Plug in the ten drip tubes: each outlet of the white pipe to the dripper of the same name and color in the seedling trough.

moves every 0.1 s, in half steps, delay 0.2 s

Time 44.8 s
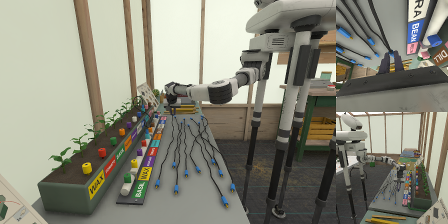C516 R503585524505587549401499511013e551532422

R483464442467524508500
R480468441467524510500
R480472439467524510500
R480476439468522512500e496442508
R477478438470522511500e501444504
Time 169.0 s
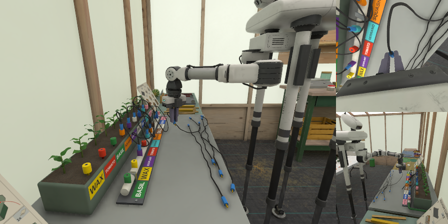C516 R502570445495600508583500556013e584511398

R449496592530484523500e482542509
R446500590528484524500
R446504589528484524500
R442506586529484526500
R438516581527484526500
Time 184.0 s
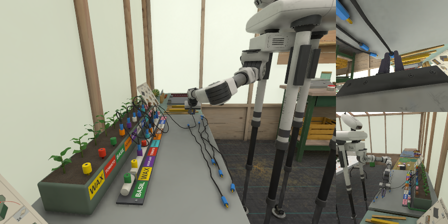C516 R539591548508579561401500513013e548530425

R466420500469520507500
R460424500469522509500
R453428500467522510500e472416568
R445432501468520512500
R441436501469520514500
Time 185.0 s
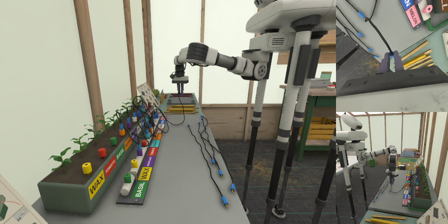C516 R517554548503600506412500548013e532490457

R416474504474522521500e493490560
R414484504474522522500e489510555
R412494505475522524500
R412502503475520524500
R412506505476520526500
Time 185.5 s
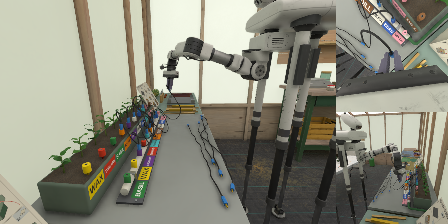C516 R494546549483597481424500565013e529485476

R414516504477522525500e498504546
R415524506480522527500e498506541
R419532505480522527500
R426540506480522527500
R440546505484520525500
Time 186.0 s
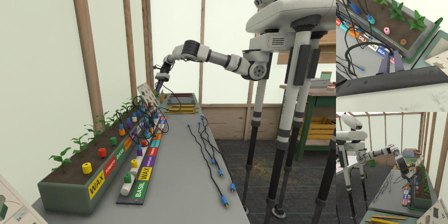C516 R474548550461587468436499577013e529485486

R455544504489516521500
R474534503493512515500
R487522500496508508500
R496512501500504504500e501498502
R500506500
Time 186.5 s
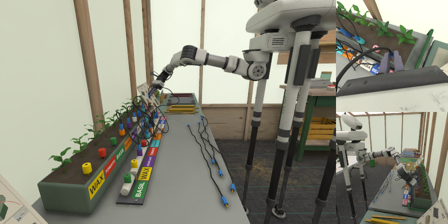C516 R460558551441572465448499585013e527491492

R501502502500500500500
hold
hold
hold
hold
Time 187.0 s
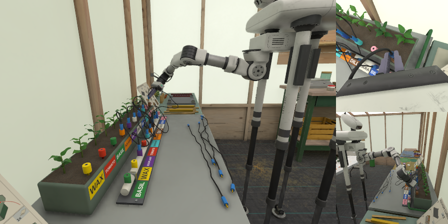C516 R459559551439571465450499586013e528491492

hold
hold
R503508501499500503500
R505518502
R503520503499500503500
R501516502
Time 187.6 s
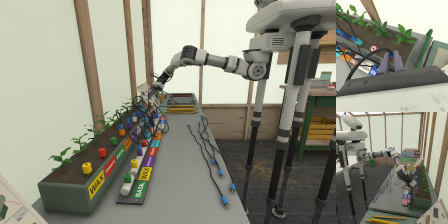C516 R459560551439571465450499586013e528492492

R500512500
R500510500
R500512500
R500518500501502497500
R500524500
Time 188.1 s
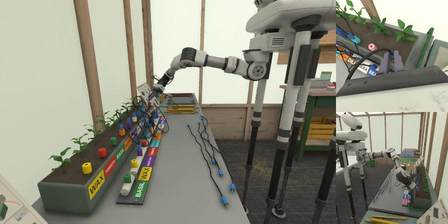C516 R460563551438570465449498586013e527494493

R502528499502500495500
R502532499502500493500
R501538497503500490500
R501540497
R501544497503500490500
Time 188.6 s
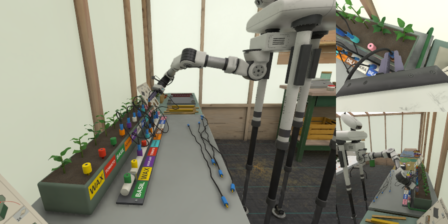C516 R460565551437569465450498586013e527495493

Re498510501
hold
hold
hold
R502526499502500493500
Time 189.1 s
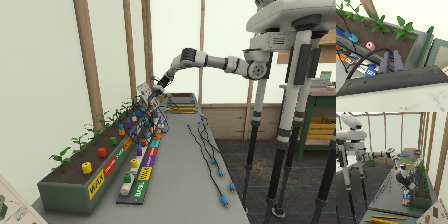C516 R460566551437570466450498586013e527495493

R500514500500500496500
R500504500499500496500
R500496500497500499500
hold
hold
R500498500500500500513
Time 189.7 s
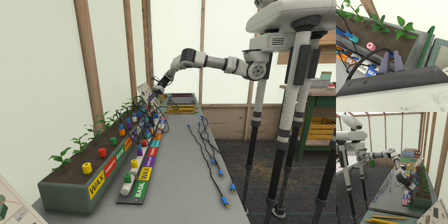C516 R460566551438570465450499586013e527495493

hold
R500500500
hold
hold
hold
hold
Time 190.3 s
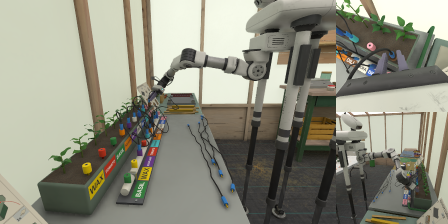C516 R460566551438570465450499586026e527495493

R515484505500500500504
R529466510501498497500
R543444512507492489500e507464497
R550436507512484481500e509462490
R554434497515480477500e509464478
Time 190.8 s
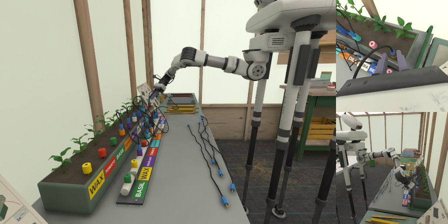C516 R465560553441572465448499585030e528491493

R558442485518478474500e506470466
R559452469520476473500e506474449
R564462461520478473500e506480436
R566474454521478475500e507486427
R567482450521478477500e508492418
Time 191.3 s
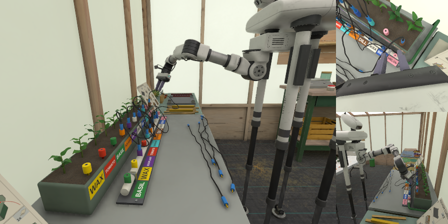C516 R478546549462587468434498575030e529484486

R567492445523476476500e510500413
R567498445525476476500e514506407
R567506445526478478500
R564510444526478479500
R564518444526478479500
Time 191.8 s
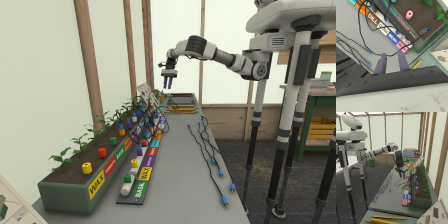C516 R496543537485597482421499561030e532483465

R563524445527478481500
R561534447528478483500e541542397
R558538450528478483500e548548399
R555546454530478484500e554560403
R552552457530478484500
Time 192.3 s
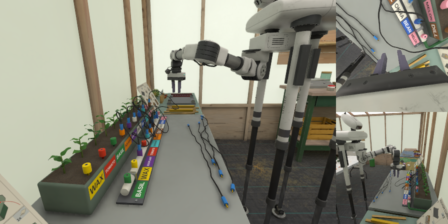C516 R513550522503600508410499543030e542493433

R545560462531478486500
R541566468530478489500
R535572474531478491500
R530576476531480491500e582590440
R523580483531480493500e584592451
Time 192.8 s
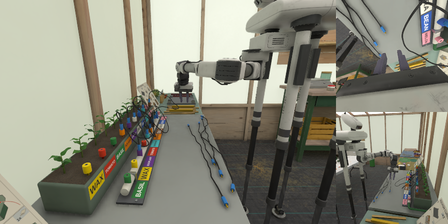C516 R524565512508593536403500524030e560514412

R519580487532480494516e590594460
R514582491533478496500e591598475
R511580494531478497500
R506572498527482498500
R503558501521486499500
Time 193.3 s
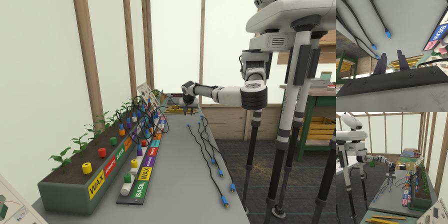C516 R528584509504580559400500507030e578534403

R503540501515490499500
R500524500509494501500
R499512498504498500500
hold
hold
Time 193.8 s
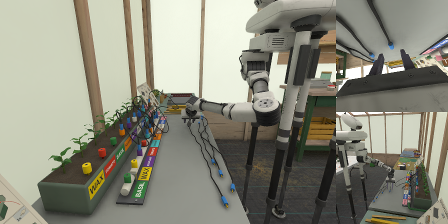C516 R529596509498570571400499497046e592549403

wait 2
R498506501500498500479
R498512501500496500500
R498522501
R500526500
R500524500
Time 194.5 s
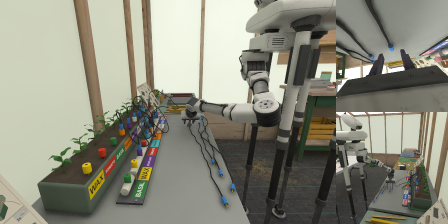C516 R529597509497570571400500496045e593550403

R500516500
R500508500
hold
hold
R500502500500500500475
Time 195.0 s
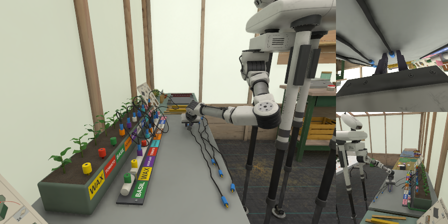C516 R529602509497570571400500496025e594553404

hold
hold
hold
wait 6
R497482497494502500500
R495462491489506500500
